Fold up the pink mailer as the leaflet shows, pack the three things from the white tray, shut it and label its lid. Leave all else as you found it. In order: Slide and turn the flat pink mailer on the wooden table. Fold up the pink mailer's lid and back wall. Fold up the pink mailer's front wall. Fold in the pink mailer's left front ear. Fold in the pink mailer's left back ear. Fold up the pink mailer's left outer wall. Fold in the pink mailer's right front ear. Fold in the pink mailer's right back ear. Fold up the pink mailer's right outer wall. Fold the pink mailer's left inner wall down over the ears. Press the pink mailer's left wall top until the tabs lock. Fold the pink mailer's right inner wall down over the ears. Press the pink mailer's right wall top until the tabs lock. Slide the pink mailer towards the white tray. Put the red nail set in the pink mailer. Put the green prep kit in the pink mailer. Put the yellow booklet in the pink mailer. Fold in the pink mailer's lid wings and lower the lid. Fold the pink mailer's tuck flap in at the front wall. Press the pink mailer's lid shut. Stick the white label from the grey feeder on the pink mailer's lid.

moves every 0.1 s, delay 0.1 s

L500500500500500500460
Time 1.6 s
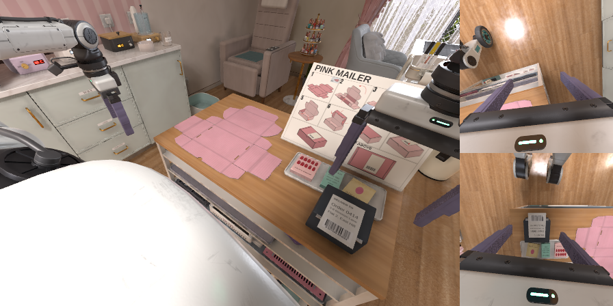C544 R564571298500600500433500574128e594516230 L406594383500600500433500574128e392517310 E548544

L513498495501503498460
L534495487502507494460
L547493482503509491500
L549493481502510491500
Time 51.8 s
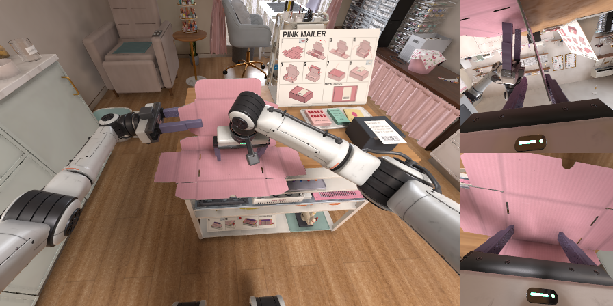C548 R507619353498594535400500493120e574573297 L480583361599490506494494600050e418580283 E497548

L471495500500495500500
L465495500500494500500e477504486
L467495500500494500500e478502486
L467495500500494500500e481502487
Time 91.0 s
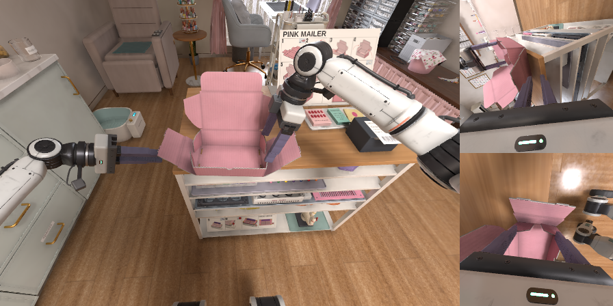C548 R529605350479598501497500400104e593557297 L447611347582544536453588501022e382582248 E497548

R499506499500499500460
R499506500 L501500500500500499500
R499504501 L502499500500500499526
R499504501 L508495500500500499500
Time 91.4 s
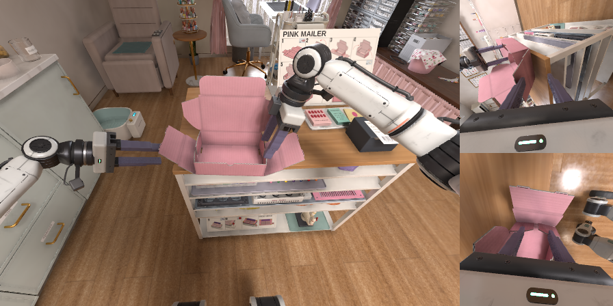C548 R528606350479598501498500400064e593557297 L448609346582543536453588501075e382581247 E497548

R499505500 L515490501500500498500e499498502
R499506500e501499500 L521487500500500498500
R499506500 L524486500500500498500
L527489500500500497500
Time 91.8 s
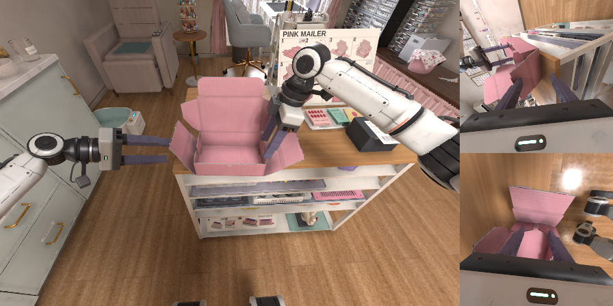C548 R528606350479598501498500400064e593557297 L456604346584541536456590501075e382581249 E497548

R499507500 L528492500500500497503
L529496500500500498500
L528499500500500498500
R500507500 L523502500500500499500
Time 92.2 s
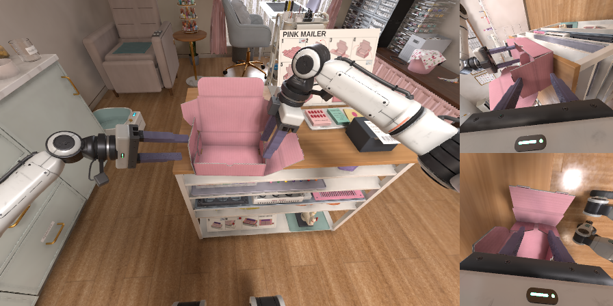C548 R528606350479598501498501400063e593557297 L469602346585538537459591501078e386583251 E497548

L517504500500500501500
L512504500500500502500
L509504500500501503500
L508504500500501503500
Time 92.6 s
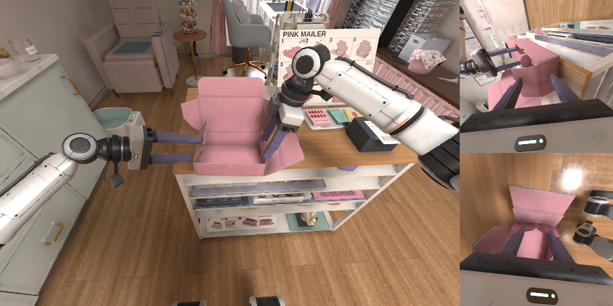C548 R528606350479598501498501400063e593557297 L474603346584540537457590501078e387584253 E497548

L508504500499500503494
L507504500500500508500
L505504500500501512500
L504505500500501514500
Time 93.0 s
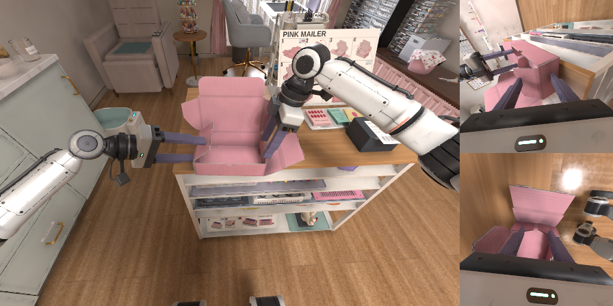C548 R528606350479598501498501400063e593557297 L477604346579549537447585501078e387582256 E497548

L503506500500500515500
L504507500500500516491
L503507500500500517500
L504507500500500517500
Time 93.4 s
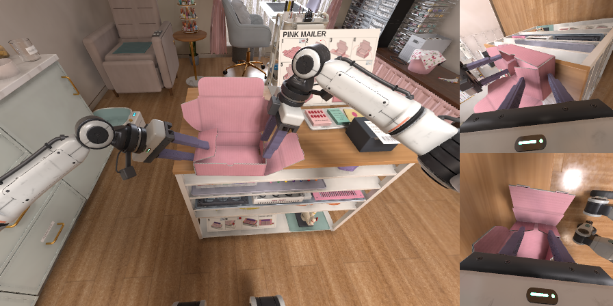C548 R528606350479598501498501400063e593557297 L478606346564567537428569501063e388577264 E497548

L503507500500500517492
L501507501500500515500
L502506501500501512500
L501508500500501511500
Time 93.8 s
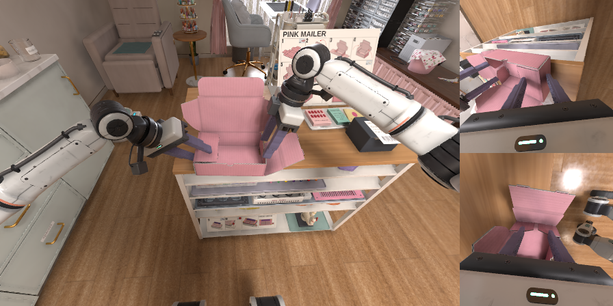C548 R528606350479598501498501400063e593557297 L478608346547580538414551502055e393573271 E497548

L500509500499500511490
L499508501499500511489
L501507500500500511500e511493513
L500508500500500512500e511492513
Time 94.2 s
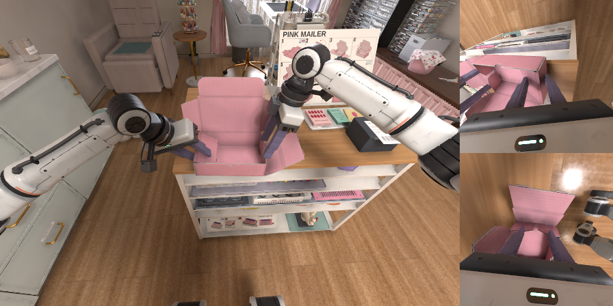C548 R528606350479598501498501400063e593557297 L478611346532587538406535501044e397571277 E497548

L499509500500500512490
L497509501499500511490
L499508500499501509495
L498508500499500509500
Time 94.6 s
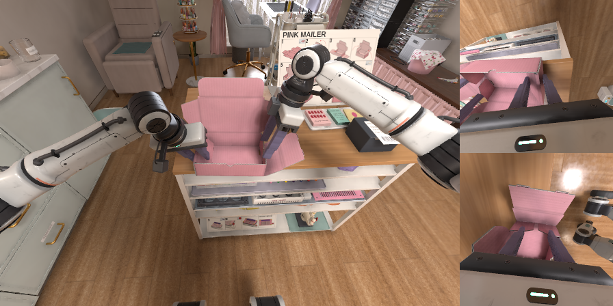C548 R528606350479598501498501400063e593557297 L477613346517591538402518501031e403568282 E497548

L498508500500500509500
L499507500500500510503
L499506500499500511504
L499506501499500508500
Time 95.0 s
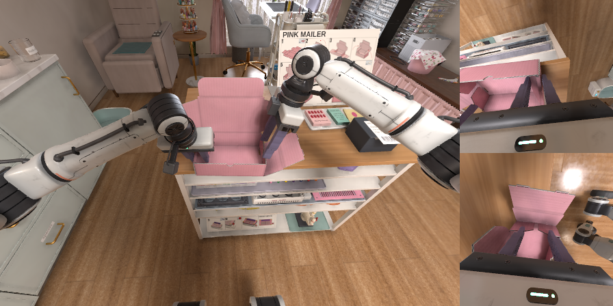C548 R528606350479598501498501400063e593557297 L476615346503592538400503501030e409567287 E497548

L499509501500500503503
L499509501
L500508500500500500488
L498505500
